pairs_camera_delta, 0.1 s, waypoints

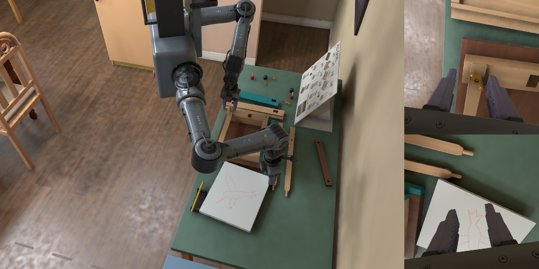R 291 183 1546, 7 63 78, 18 76 -63, 42. L 147 -146 1912, 2 65 76, 95 23 -22, 46. Base. Camera 1464, -2 -66 -75

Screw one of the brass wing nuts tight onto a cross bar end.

R: position x=+1 y=-1 z=-1 rotation rx=+0.0 ry=+0.0 rz=+0.0 | L: position x=+5 y=+2 z=-3 rotation rx=-0.1 ry=+0.1 rz=+0.0 | base forward=+0 left=+0 turn_left=+0.0
